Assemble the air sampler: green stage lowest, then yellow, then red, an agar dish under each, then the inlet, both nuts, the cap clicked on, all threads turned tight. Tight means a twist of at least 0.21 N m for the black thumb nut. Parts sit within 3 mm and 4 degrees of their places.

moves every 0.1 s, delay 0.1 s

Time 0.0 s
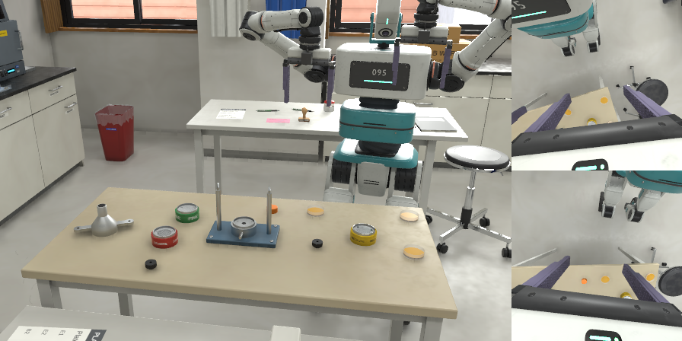C523 R541603640500600500595500469128e497549700 L624585625500600500595500469128e696533640

hold
B500500497
B501500489
B502500479
L499500500 B503500468
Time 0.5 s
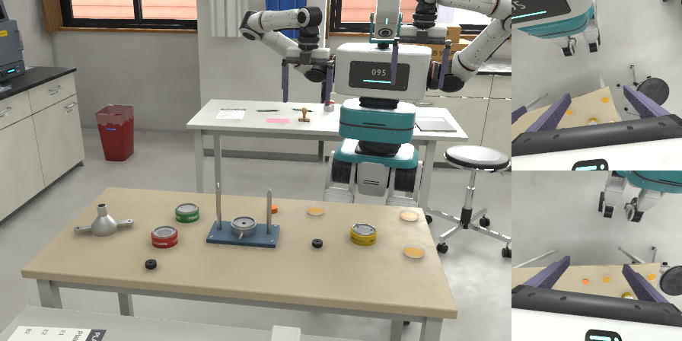C523 R540603642500600500594500467128e497549701 L622585625500600500594500467128e695533639

B503500457
R499500501 L499500500 B504500448
B504500441
B505499434
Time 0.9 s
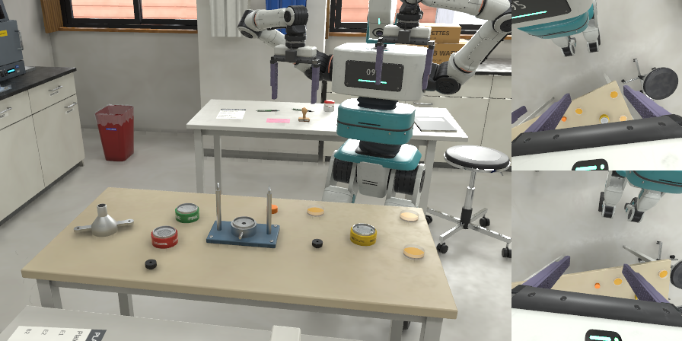C523 R529603652500600500589500454128e495549715 L608585624500600500589500454128e684533629

B506499429
B506500425
L499500500 B506500422
B506500421
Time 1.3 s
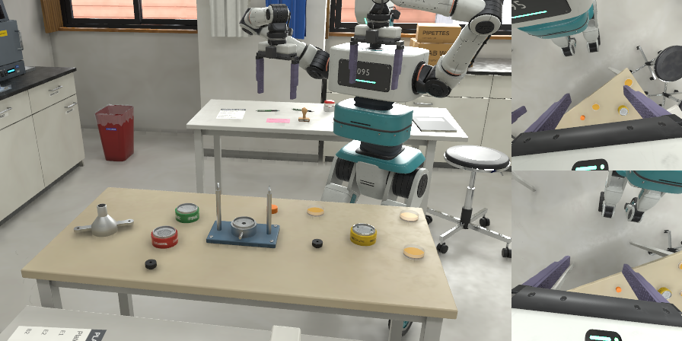C523 R515603671500600500577500436128e496549739 L586585626500600500577500436128e662533615

R500500501 B506499422
B506499424
B505499427
B505500432
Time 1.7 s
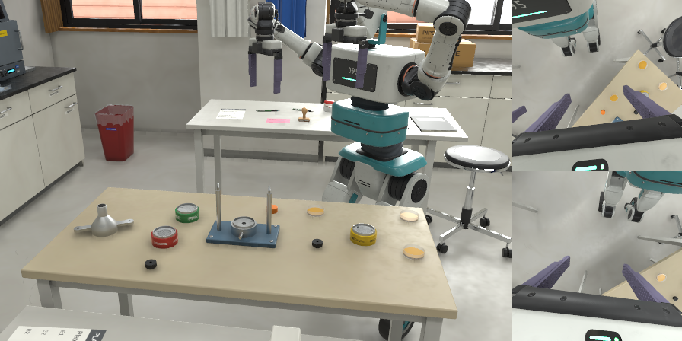C523 R506603694500600500559500420128e503549765 L564585634500600500559500420128e635533606

L501500500 B505500439
B504500446
B503500455
R500500500 B503500465
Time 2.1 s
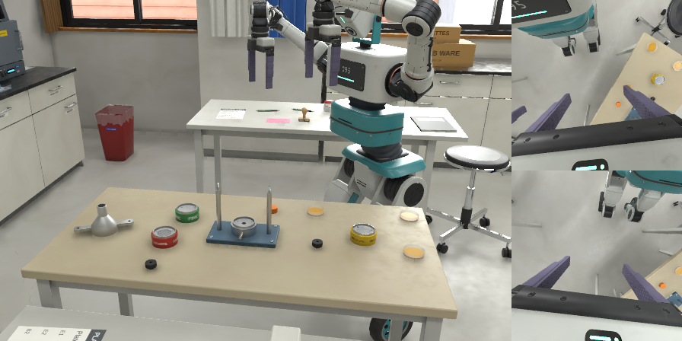C523 R503603713500600500544500410128e513549785 L550585644500600500544500410128e613533603

R500500499 B502500475
L500500499 B501500485
R500500499 L501500499 B502500495
B507500500
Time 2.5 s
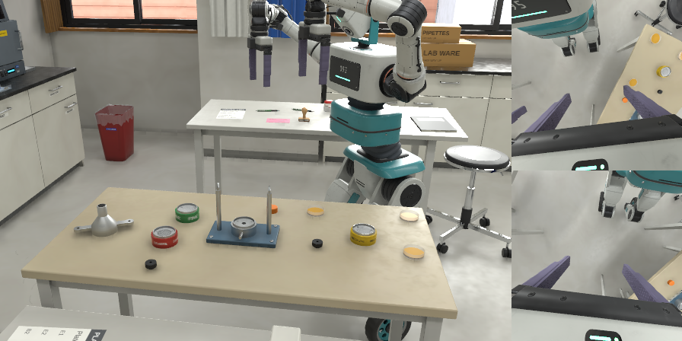C523 R502603720500600500538500407128e519549792 L545585648500600500538500408128e603533603

B516500501
B527500500
B537500500
B545500501
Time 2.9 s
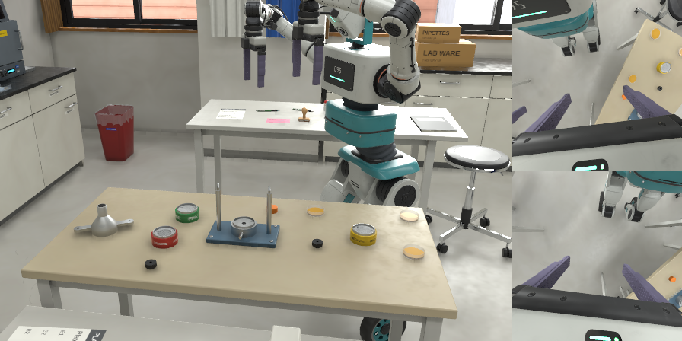C523 R495603716500600500538500408128e513549789 L538585644500600500538500408128e598533600

B552500501
B558500500
B563500500
B566500501
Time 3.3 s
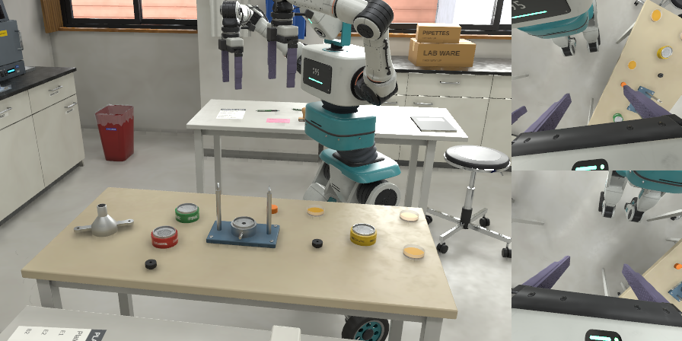C523 R473603707500600500538500408128e492549781 L516585635500600500538500408128e578533591

B568500501
B568500501
B567500501
B564500501
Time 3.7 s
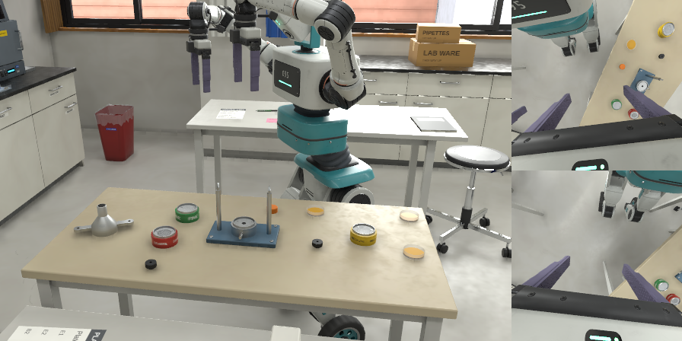C523 R446603695500600500539500408128e465549769 L489585623500600500539500408128e551533580

B560500501
B555500500
B549500500
B541500500
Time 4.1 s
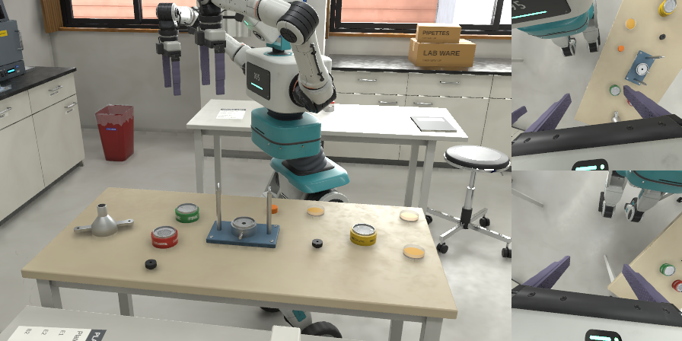C523 R422603685500600500539500408128e440549758 L465585613500600500539500408128e526533570

R501499500 B532500501
B523500501
B513500500
B504500501
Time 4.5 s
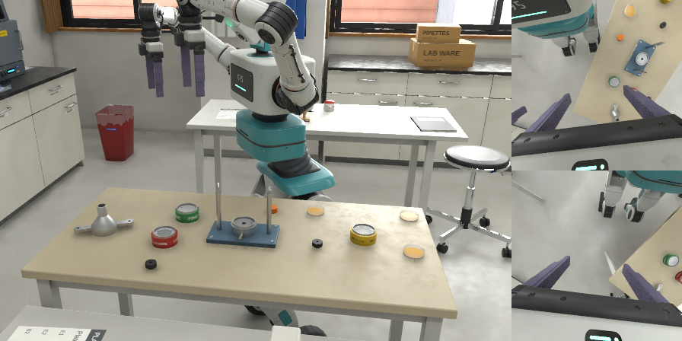C523 R410603679500600500539500408128e426549752 L453585608500600500539500408128e513533564

B500500506
B500500514
B501500522
R499501499 B502500530
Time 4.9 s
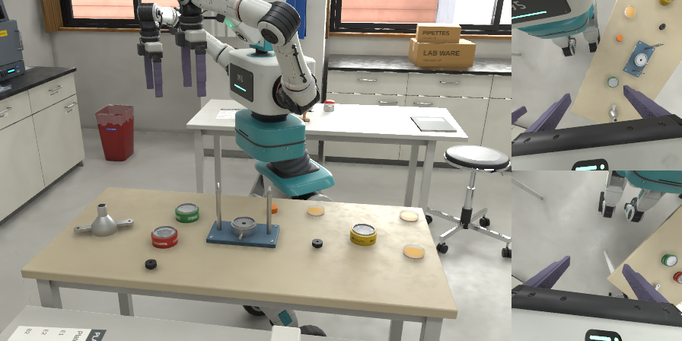C523 R410603676500600500542500409128e424549750 L455585606500600500542500409128e514533563

L501500499 B503500537
B503500545
R500500499 B503500552
B503500558
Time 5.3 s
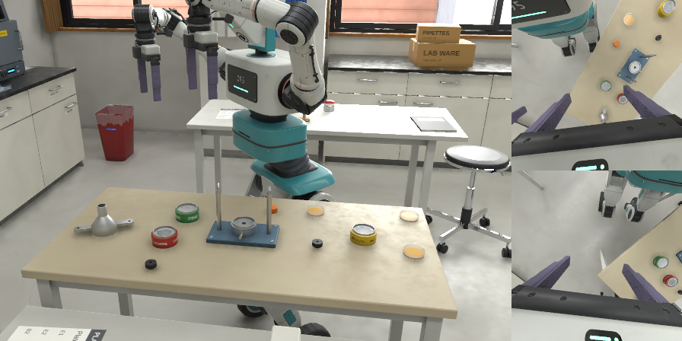C523 R409603662500600500552500415128e415549739 L463585598500600500552500415128e525533563

B504500563
B504501568
R500500499 B504501573
B504500576
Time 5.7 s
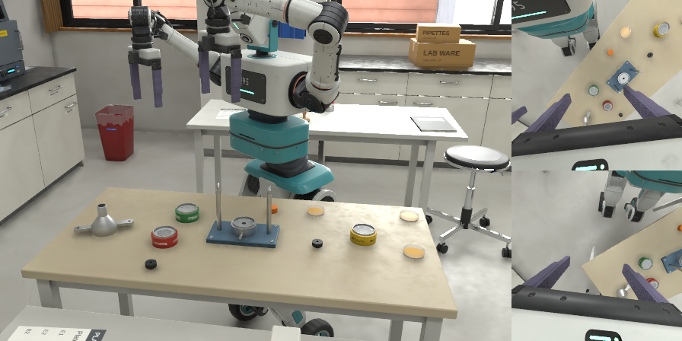C523 R412603640500600500568500427128e403549717 L477585587500600500568500427128e545533565

B504500579
B504500581
L501500500 B504500582
B504500582
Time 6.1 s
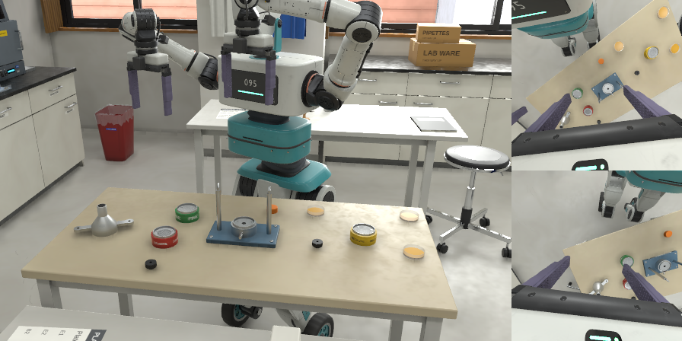C523 R421603614500600500584500445128e395548687 L497585579500600500584500445128e568533573

B505501582
B505501581
B504500579
B504500576
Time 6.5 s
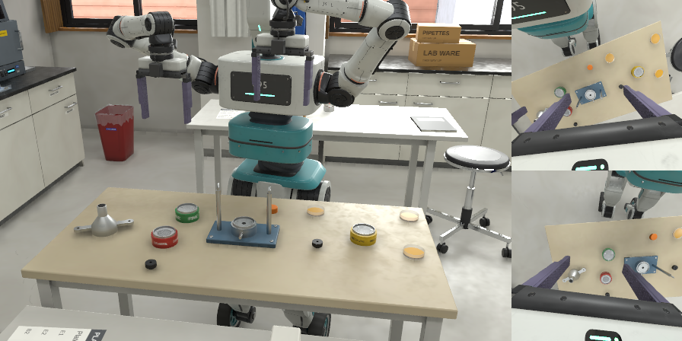C523 R437603590500600500595500467128e394548654 L520585575500600500595500467128e590533587

B504500572
B504500568
B503500563
B503501557
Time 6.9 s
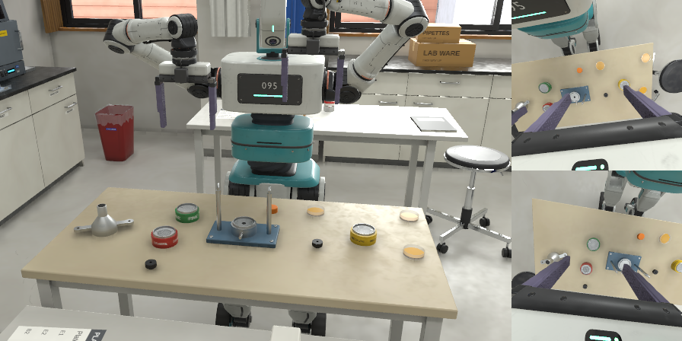C523 R455603574500600500599500488128e399548626 L539585576500600500599500489128e605533604

B502501551
B502500544
R499500501 L499500500 B502500537
B502500529
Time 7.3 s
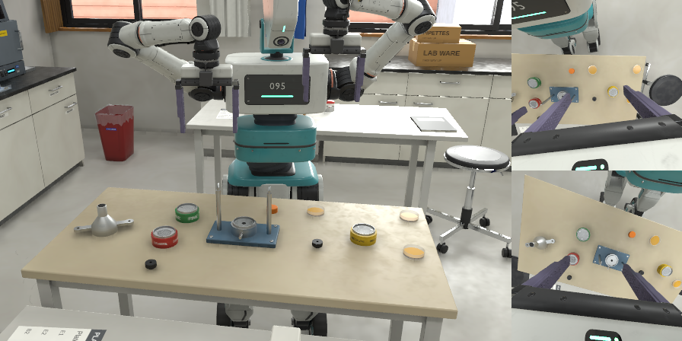C523 R470603565500600500600500503128e407548607 L552585580500600500600500503128e614533618

L499500499 B501500521
B501500513
R499500500
hold
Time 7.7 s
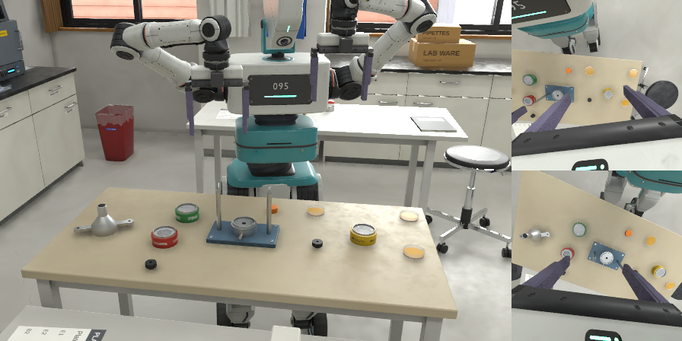C523 R475603562500600500600500509128e411549599 L557585582500600500600500509128e617533624

hold
hold
hold
R508507503500505500500 L513502498
R518514506500510500500 L528503497
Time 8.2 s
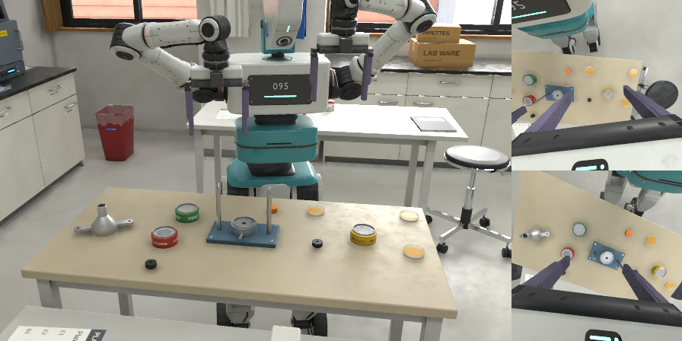C523 R475603562500600500600500509128e411549599 L557585581500600500600500509128e617533624

R527520509500514500500 L542505495
R532524510500517500500 L550505494e528517514
R533527511500519500500 L552505494e527518516
R533527512500519500460 L553506494e525520514
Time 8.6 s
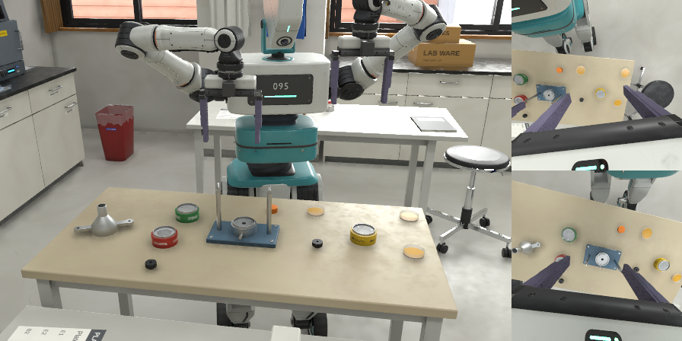C523 R486612566500600500599500489128e417547596 L573587579499600500600501509128e627540628

R533526512500519499460 L553508494e523521513
R534526511500519499460 L552509494e520520512
R534526511500519499500 L547512494e518520511
R534526511500519499500 L541515495e515519509
